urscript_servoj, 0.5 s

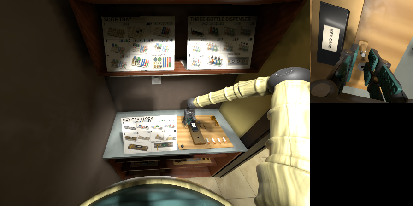R joints 110 40 32 97 -76 -45 45, 739 -332 74, 0 0 -100, 2 100 0, 22. Torso joints 836. Base. Camera 135 -5 844, 76 -3 -65, -5 -100 0
servoj([1.9130, 0.6997, 0.5553, 1.7002, -1.3333, -0.7768, 0.7840])
rq_move(204)
set_torso([0.836])
set_base([0.000, 0.000, 0.0000])

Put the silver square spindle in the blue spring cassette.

servoj([1.9151, 0.7011, 0.5533, 1.7027, -1.3341, -0.7762, 0.7843])
set_base([0.000, 0.000, -0.0003])
